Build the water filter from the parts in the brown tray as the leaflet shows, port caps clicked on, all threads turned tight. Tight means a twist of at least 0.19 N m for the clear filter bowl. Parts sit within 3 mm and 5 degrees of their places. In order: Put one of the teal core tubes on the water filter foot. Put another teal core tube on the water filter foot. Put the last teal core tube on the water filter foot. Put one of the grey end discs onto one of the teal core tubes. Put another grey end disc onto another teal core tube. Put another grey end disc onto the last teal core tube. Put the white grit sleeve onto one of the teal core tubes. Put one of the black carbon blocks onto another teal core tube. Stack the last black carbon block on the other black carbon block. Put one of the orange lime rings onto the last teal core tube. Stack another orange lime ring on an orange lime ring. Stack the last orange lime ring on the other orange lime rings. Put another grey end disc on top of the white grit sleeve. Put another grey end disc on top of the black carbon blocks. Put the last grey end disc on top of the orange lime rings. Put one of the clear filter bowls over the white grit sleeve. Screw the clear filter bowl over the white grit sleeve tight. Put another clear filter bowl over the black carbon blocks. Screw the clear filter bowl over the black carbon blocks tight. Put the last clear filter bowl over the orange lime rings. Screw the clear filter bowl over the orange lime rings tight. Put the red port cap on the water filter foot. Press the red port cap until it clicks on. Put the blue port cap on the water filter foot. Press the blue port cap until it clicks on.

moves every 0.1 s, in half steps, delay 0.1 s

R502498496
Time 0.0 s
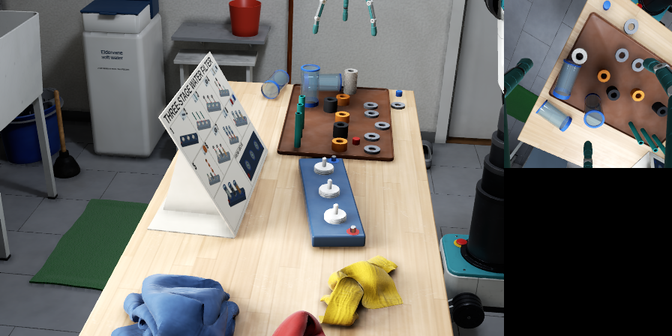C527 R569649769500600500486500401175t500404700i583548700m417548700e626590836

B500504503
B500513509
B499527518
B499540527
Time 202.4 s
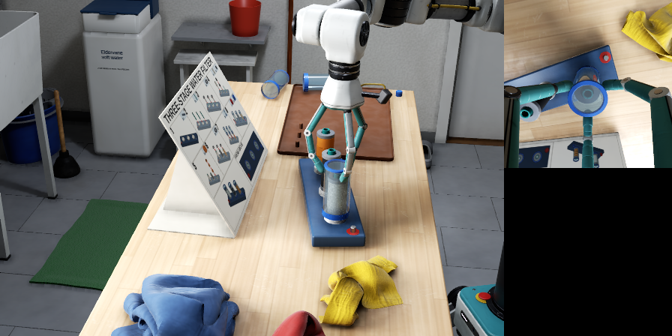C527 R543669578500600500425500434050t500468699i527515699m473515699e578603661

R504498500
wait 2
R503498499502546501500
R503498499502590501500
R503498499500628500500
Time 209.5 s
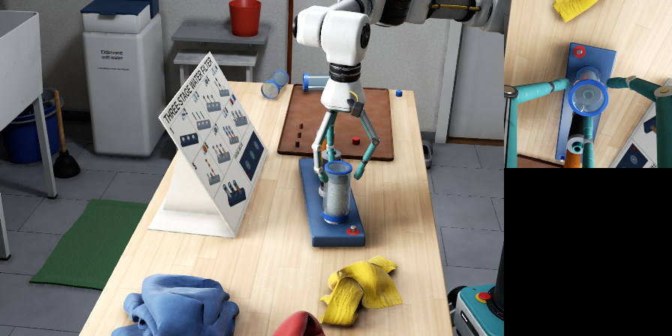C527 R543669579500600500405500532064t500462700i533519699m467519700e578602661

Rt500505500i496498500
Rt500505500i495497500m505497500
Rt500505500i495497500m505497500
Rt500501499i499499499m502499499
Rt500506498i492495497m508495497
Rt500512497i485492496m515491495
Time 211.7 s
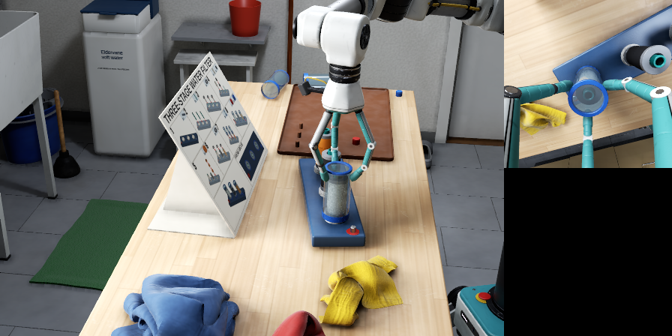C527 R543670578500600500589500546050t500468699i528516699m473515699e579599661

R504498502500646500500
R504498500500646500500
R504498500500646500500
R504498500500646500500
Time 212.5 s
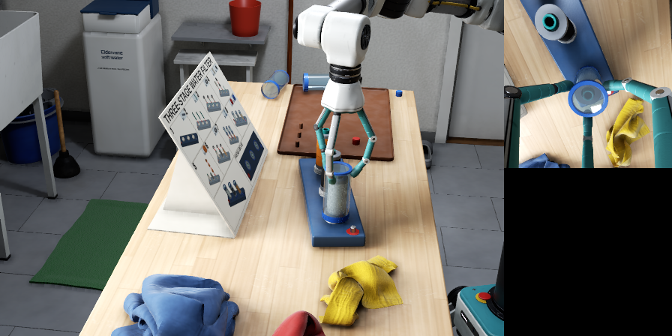C527 R543670578499600500549500413050t500469699i527516699m473515699e579597661

R504498500500638500500e504492491
R504498500500602500500
R504496500500562500500
Ri484490496m518489495
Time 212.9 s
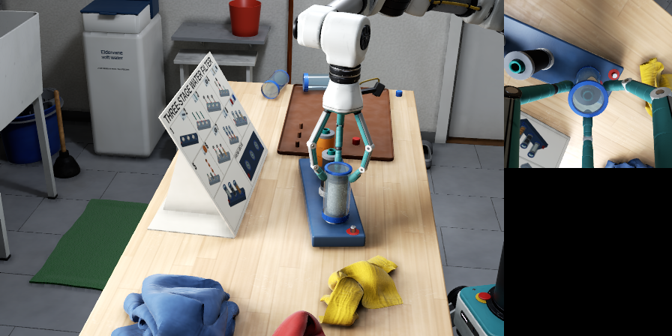C527 R543670579500600500485500401050t500469699i527517699m472515699e580596661

hold
hold
hold
R504498500500498500500t500510498i488492497m514491497
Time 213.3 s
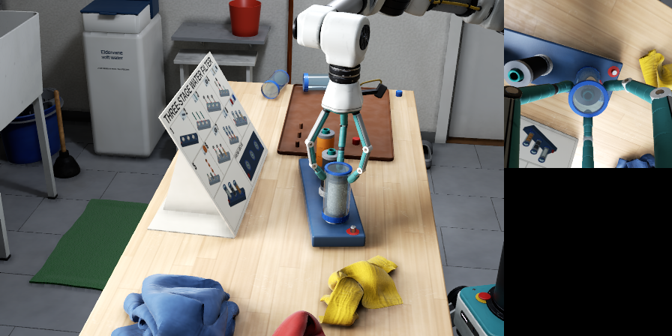C527 R543670579500600500477500403050t500469699i527517699m473516699e580595661

R504498500500496500500t500503499i496497499m505497499
R504498500500494500500t500499500i501500500m499500500
R503498499500486500500t500499500i501501500m499500500
R503498499500450500500t500498500i502501500m499501500
R503498497500410500500t500498500i502501500m499501500
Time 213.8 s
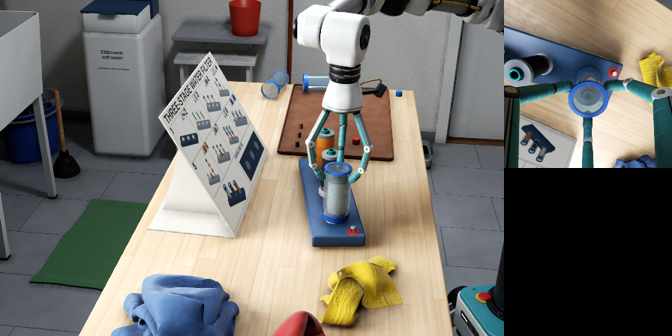C527 R543670579500600500481500402054t500467699i528518699m470517700e580595661

R503498497500376500500t500496500i504501500m497502500
R503498499500356500500i503501500
R503498499500348500500
R503498499500342500500t500498500m499501500
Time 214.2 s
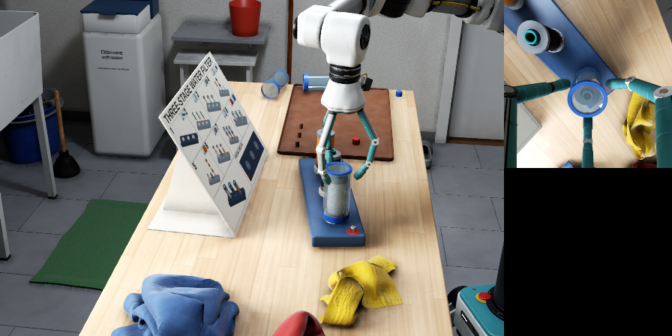C527 R543670578500600500542500409061t500463699i532519699m468518700e580597661

R503500499500342500500
R501498498500340500500t500499501i501500501
R503498499500342500500
R503498499500340500500i501500500
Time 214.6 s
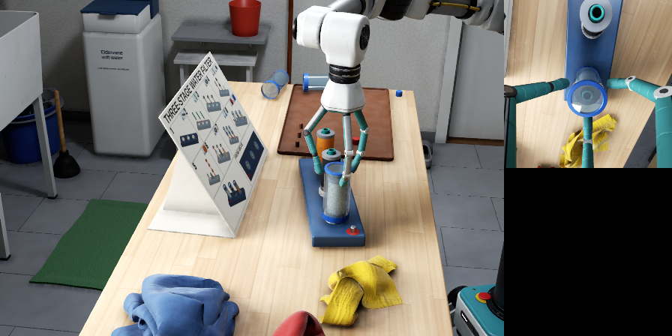C527 R543670579500600500595500470064t500462699i533519700m467519699e579598661

R503498497499340502500
R503498499499340502500
R503498499499342502500
R503498499500342500500
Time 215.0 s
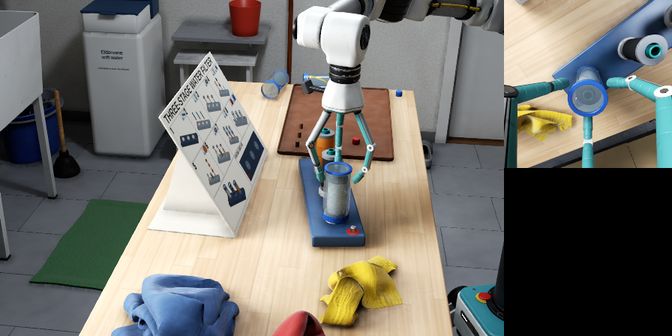C527 R543670578500600500591500542064t500462700i533519699m467519699e579600661

R503498499500342500500
R503498499500340500500
R503498499500340500500
R503498499500340500500
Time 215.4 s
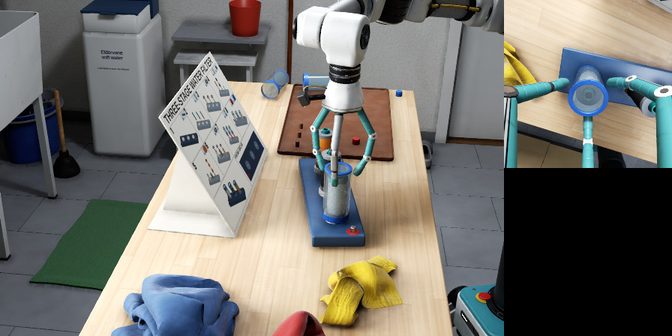C527 R543670578500600500519500598064t500462700i533519699m467519699e579601661

R503500499500340500500
R503498499500340500500
R503498499500342500500
R503498499500350500500
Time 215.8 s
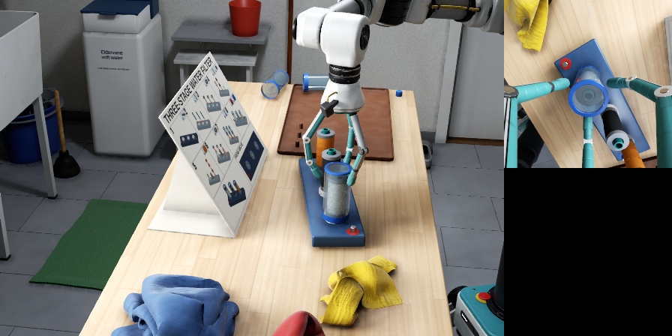C527 R543670578500600500448500585064t500462700i533519699m467519699e578602661

R503498499500388500500
R503498497500432500500
hold
hold
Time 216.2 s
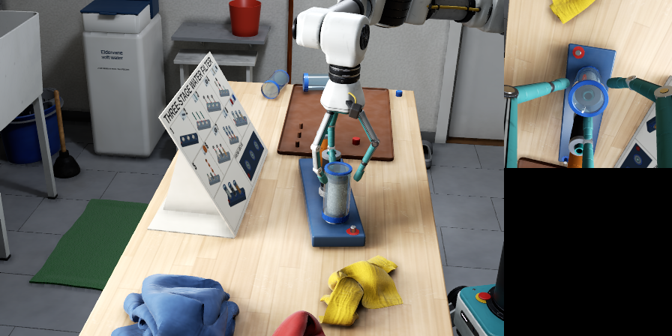C527 R543670578500600500407500536064t500462700i533519699m467519699e578603661

hold
hold
Rt500503500i498499500m502499500
Rt500505500i496498500m504498500
Rt500505500m504498500
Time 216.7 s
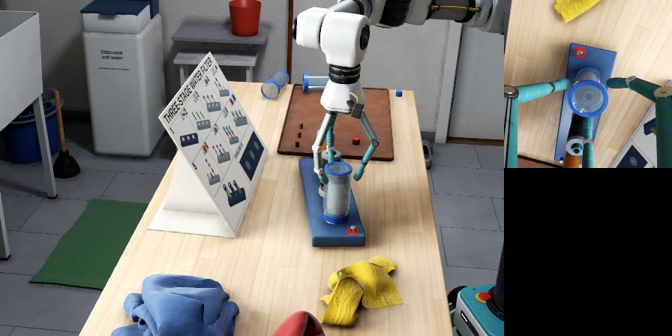C527 R543670578500600500405500531063t500463700i533519699m467519699e578603661

Rt500506500i496498500m504497500
Rt500506500i496497500m504497500
Rt500501500i496497500m501500500
Rt500504499m504498499
Rt500509497i490494497m511493497
Rt500515496i484491495m518490495
Rt500515496i482490495m519489495
R502498501500508500500
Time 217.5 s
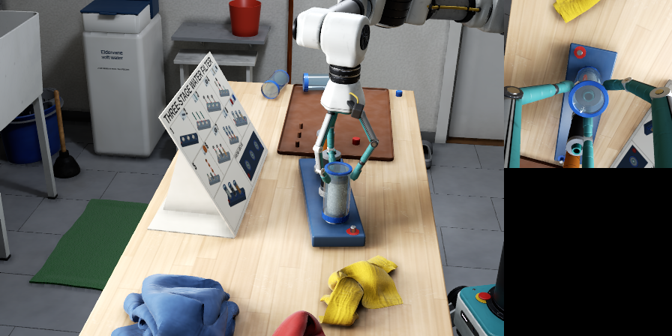C527 R544670578500600500405500531050t500470699i528516699m472516699e578603661

R502498501500542500500e503494499
R502498501500584500500
R503498499499618502500
R503498499499636502500
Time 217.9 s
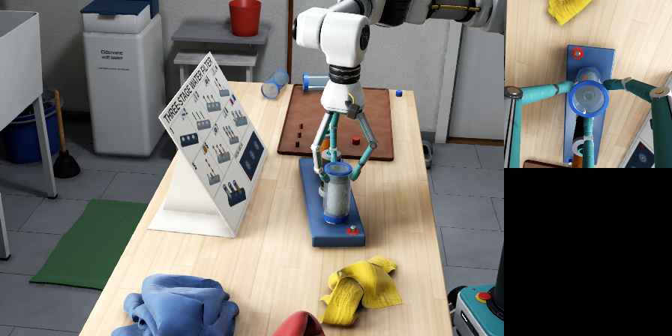C527 R544670578500600500409500540050t500470699i528516699m473516699e578602661

R503498499500642500500
R502498501500646500500
R502498501500646500500
R502498501500646500500i481492495m517488495
